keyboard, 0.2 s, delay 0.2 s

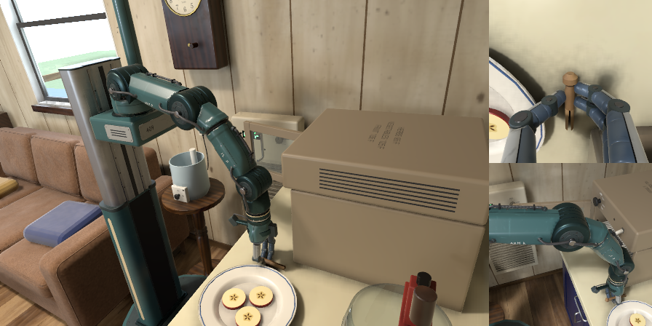R -7 602 652, 3 100 -1, 47 0 88, 7, tips 0 -12 121, 10 10 122, -10 9 123. Camera 1526, -4 44 90, 100 10 0

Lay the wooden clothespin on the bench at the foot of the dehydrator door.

> a10 r26 w7 q3 x7 thumb 0 -3 1 index 0 2 0 middle 0 2 1
